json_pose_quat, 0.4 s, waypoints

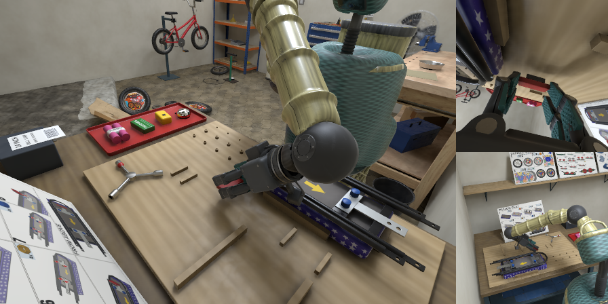R 703 140 73, 5 -72 -69, 100 7 0, 54. Camera 978 428 415, -55 -62 -56, -77 64 5
{"arm": {"position": [0.703, 0.140, 0.073], "rotation": [0.289, 0.626, 0.673, -0.267], "gripper": 0.054}}

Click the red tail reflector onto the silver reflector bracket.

{"arm": {"position": [0.685, 0.135, 0.119], "rotation": [0.130, 0.671, 0.719, -0.126], "gripper": 0.046}}
